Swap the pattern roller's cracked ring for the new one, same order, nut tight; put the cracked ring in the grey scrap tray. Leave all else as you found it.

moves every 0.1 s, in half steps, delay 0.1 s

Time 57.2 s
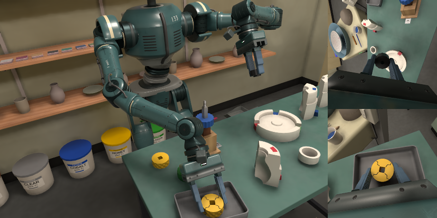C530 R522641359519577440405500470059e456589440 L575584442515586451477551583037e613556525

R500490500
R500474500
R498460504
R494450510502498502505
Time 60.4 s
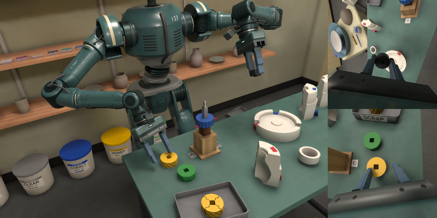C530 R489638408536584459422503437057e397591451 L575584443515586451477551583037e613556525

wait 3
R490524500
R490514500502500510524e504494494
R490498500
R494480502
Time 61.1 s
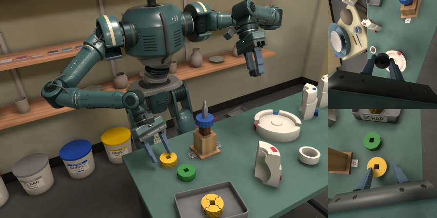C530 R489638408536584459422502437054e397591450 L575584442515586451477551583037e613556525

R510468506498496504500
R522468511498492502500
R524480511498490500500
R518492509500492500500
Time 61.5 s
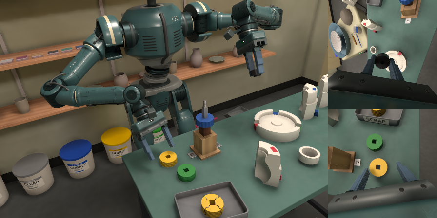C530 R490633409534585460424500435078e399589449 L575583442515586451477551583037e613556525

R510498506
R504500502500498500500
hold
hold
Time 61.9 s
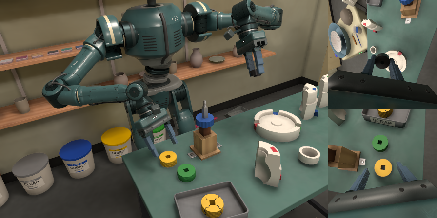C530 R493632410536585461426500432078e400589448 L575583442515586451477551583037e613556525

R500510500
R504522498
R508534496
R508542494
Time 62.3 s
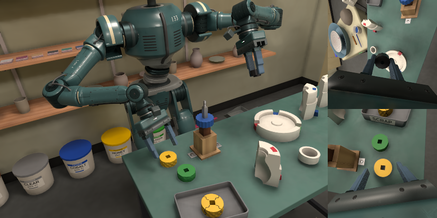C530 R493634410536585461427500432078e401590448 L575584442515586451477551583037e613556525

R506538494
R506526496
R504514498
hold
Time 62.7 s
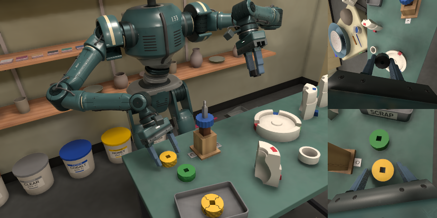C530 R495641409536585461427500432078e403593449 L575584442515586451477551583037e613556525

hold
R500500500500500500475
hold
hold
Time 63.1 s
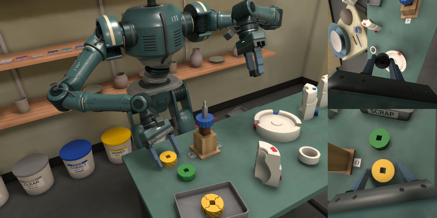C530 R495642409536585461427500432075e403594449 L575584442515586451477551583037e613556525

hold
hold
hold
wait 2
R500488500
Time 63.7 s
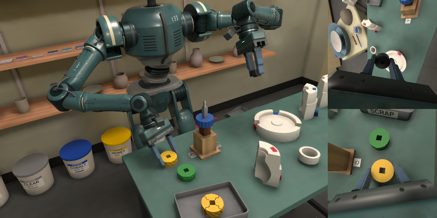C530 R495642409536585461427500432058e403594449 L575584442515586451477551583037e613556525

R500476500
R500454498
R500436500
R502414500
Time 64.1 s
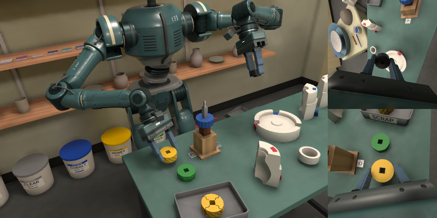C530 R495635409536585461427500432058e403592448 L575584442515586451477551583037e613556525

R506400502e509458476
R510394504
R510394504
R512394504
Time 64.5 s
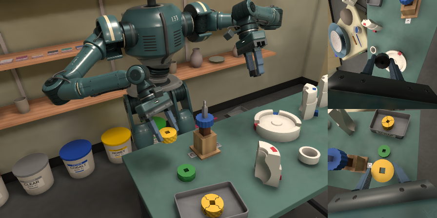C530 R496617409536585461426500432058e404584444 L575584442515586451477551583037e613556525

R514392502
R520398507500498502500
R530406509
R556426518
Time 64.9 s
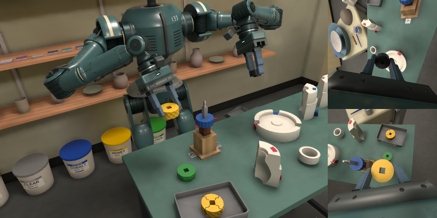C530 R500592411536585462427500432058e410576438 L575584442515586451477551583037e613556525

R579452528
R595480533
R595496533
R579514528498498498500
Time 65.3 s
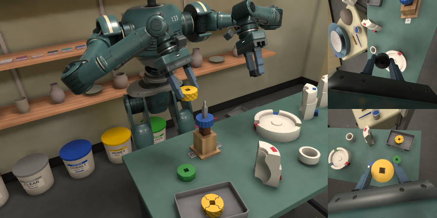C530 R517584416536585462427500432058e428571433 L575584442515586451477551583037e613556525

R559528522
R534532513500498500500
R514526504
R504514500
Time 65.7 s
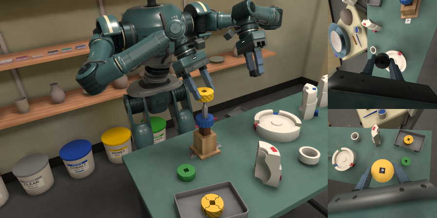C530 R528589420536585462428500431058e440572433 L575584442515586451477551583037e613556525

hold
hold
R500506502
R500512502
R500520502
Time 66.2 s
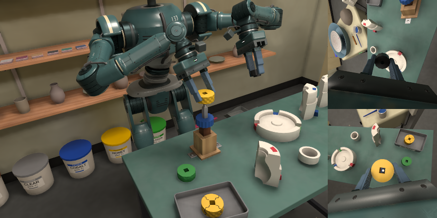C530 R528590420536585462428500431058e440573433 L575584442515586451477551583037e613556525

R500524500
R500526500
R500526500
R500528500
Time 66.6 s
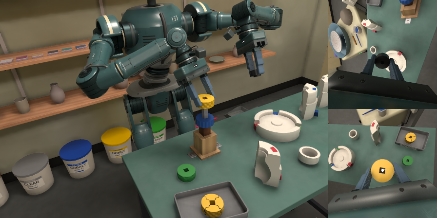C530 R528595420536585462428500431058e439575433 L575584442515586451477551583037e613556525

R500532500
R500538500
R500540502500500498500
R500534500
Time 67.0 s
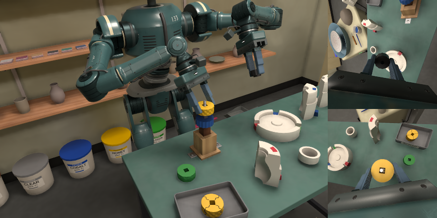C530 R528602420536585462428499431058e438579434 L575584442515586451477551583037e613556525

R500522500
R500510500
hold
hold
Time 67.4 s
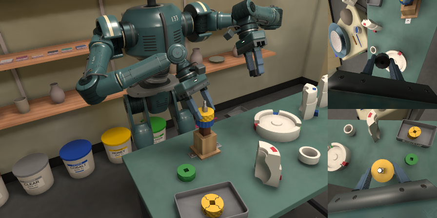C530 R528607420537585462428500431058e436582435 L575584442515586451477551583037e613556525

R500500500500500500500
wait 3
R500500500500500500515
R500502500
hold
R498502500502500502500
hold
R500502500500500500500
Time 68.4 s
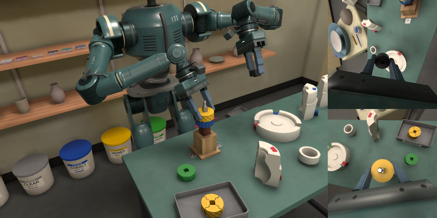C530 R528607420537585462428500431059e436582435 L575584442515586451477551583037e613556525

R500500500
R496492504
R492482508
R484470512
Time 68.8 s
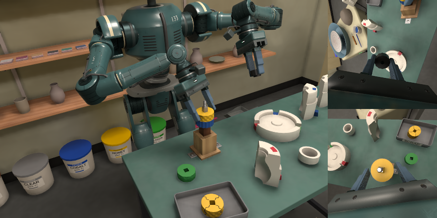C530 R528607421537585462428500431073e436582435 L575584442515586451477551583037e613556525

R472462515
R450472507500498500500
R430494490498496500500
R419524474498496500500
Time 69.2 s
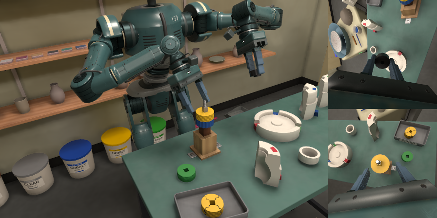C530 R521600423537585462428500430073e431579434 L575584442514586451477551583037e613556525

R419544460500496498505
R438562446500496498500
R466570435
R492576428498498498500
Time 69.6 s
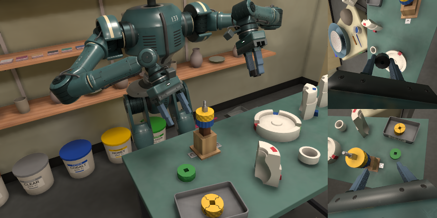C530 R506608415539584462430500428078e412582439 L575584442514586451477551583037e613556525

R508578424498498498500
R512572432
R512560442
R509544458498498500500
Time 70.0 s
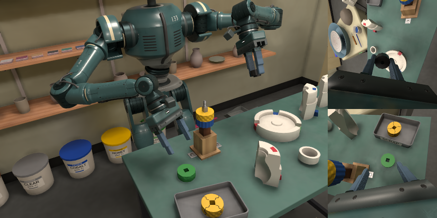C530 R505624400540584463432500427078e412587441 L575584442515586451477551583037e613556525

R507526474
R502512486
hold
hold
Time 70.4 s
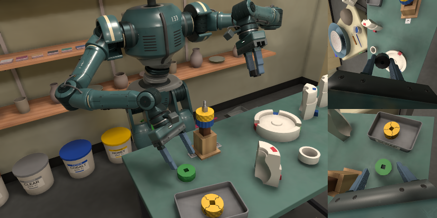C530 R506631393540583462432500426078e414589441 L575584442515586451477551583037e613556525

hold
R502512500
R506524498
R508540494
R510546492
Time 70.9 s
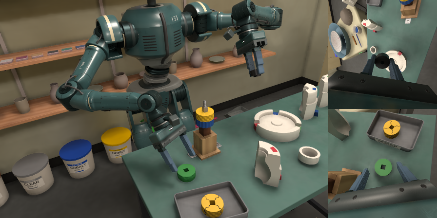C530 R507633393540583462432500427078e415590442 L575584442515586451477551583037e613556525

R508542492
R508532494
R504516496
hold
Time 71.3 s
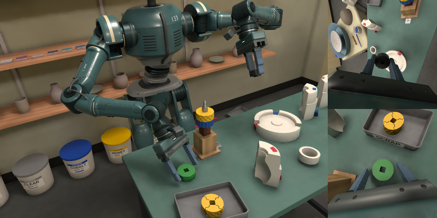C530 R508641392540583462432500426078e418594443 L575584442515586451477551583037e613556525

hold
R500500500500500500475
hold
hold
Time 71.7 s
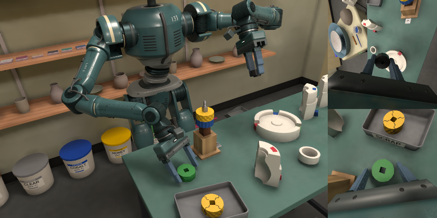C530 R509642392540583462432499426073e418594443 L575584442515586451477551583037e613556525

hold
hold
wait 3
R500490500
R500476500
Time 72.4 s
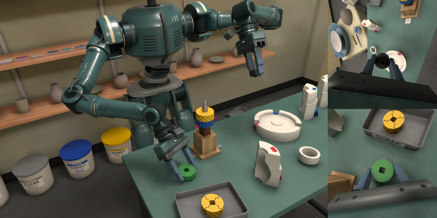C530 R509642391540583462432499426058e418594443 L575584442515586451477551583037e613556525

R500452500
R502432502
R504414508e496462484
R508400514500498500500
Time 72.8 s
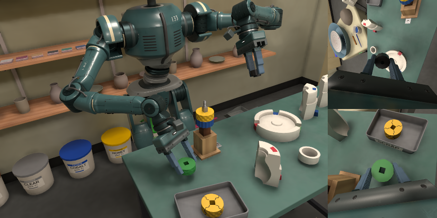C530 R509636392540583462432499426058e418591441 L575584442515586451477551583037e613556525

R511396518
R515396522
R517396525500498500500
R515394522500496500500
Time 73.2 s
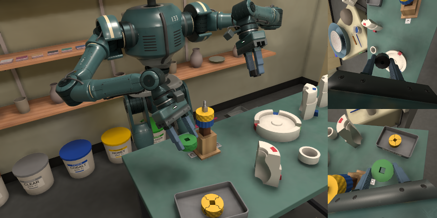C530 R511612395541583463433500426058e419582437 L575584442515586451477551583037e613556525

R513394522
R517398525500498500500
R523414535500496500500
R531432547500494500500
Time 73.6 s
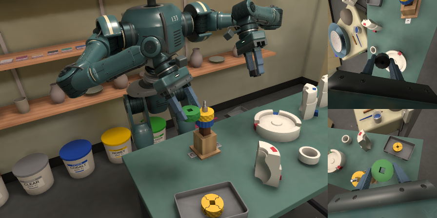C530 R515590400542583463434500425058e424573434 L575584442515586451477551583037e613556525

R540474563500494500500
R548510571500494500500
R544532567500494500500
R536536555502494500500
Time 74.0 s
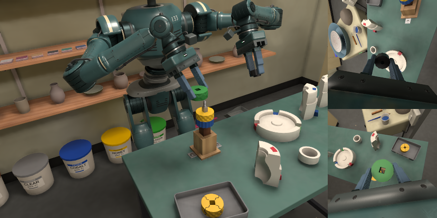C530 R522582411543583465437500422058e432569432 L575584442515586451477551583037e613556525

R521532533
R510526514
R502514502
hold
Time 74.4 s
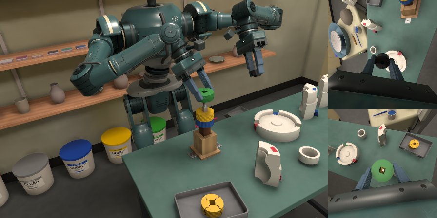C530 R528589420544583467439500421058e435573433 L575584442515586451477551583037e613556525

hold
hold
R500506500
R500512500
R500520500
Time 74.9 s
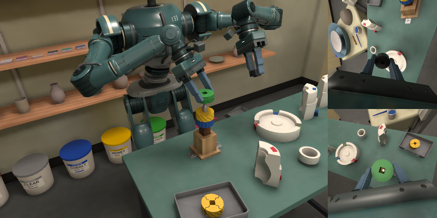C530 R528590421544583467439500420058e435573433 L575584442515586451477551583037e613556525

R500524500
R500526500
R500524500
R500526500
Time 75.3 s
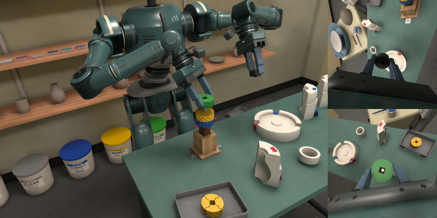C530 R528595420544583467439500420058e434576434 L575584442515586451477551583037e613556525

R500526500
R500522500
R500518500
R500510500
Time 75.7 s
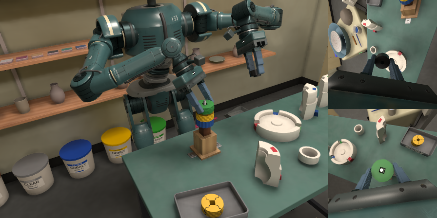C530 R528600420544583467439500420058e433579434 L575584442515586451477551583037e613556525

hold
hold
R500500500500500500500
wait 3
R500500500500500500515
R500502500
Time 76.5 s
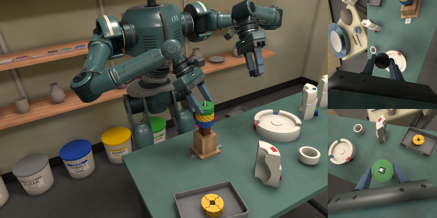C530 R528601420544583466439500420058e433579434 L575584442515586451477551583037e613556525

hold
R500502500
hold
R496494504 L492500496502500500500
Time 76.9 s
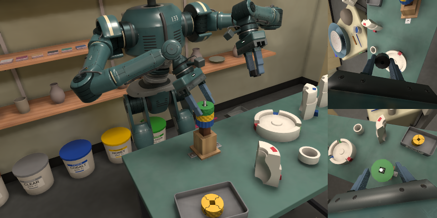C530 R528602420544583466439500420073e433579434 L575584442515586451477551583037e613556525

R490482508 L480500491506500502500
R478464511 L458502483512500504500
R466450515500500502500 L439502476518500505500
R442450504498502506500 L419502468524500507500
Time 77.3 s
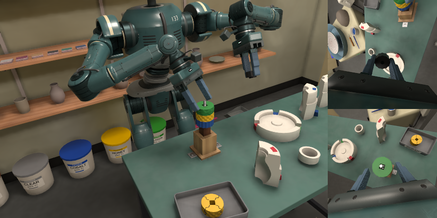C530 R526598422544583466439500420073e432578434 L571584440513588455476547585037e611555520

R420456486496506510500 L405502461528500507500
R403470469494508514500 L399502457530500509500
R395478459494510516500 L395502457530500509500
R393484455494510516500 L397502459528500509500
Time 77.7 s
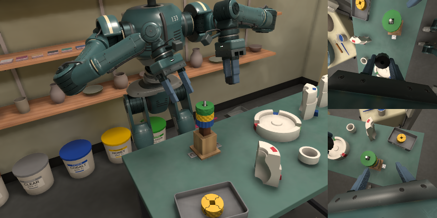C530 R508588419536585461436492423073e421572434 L549584431507597476474525593037e596552500

R395484453492510516500 L397500459528500509500
R405486457492510514500 L411502463526500507500
R417486464494510512500 L425504468522500507500
R441490474496506510500 L455512479512500504500
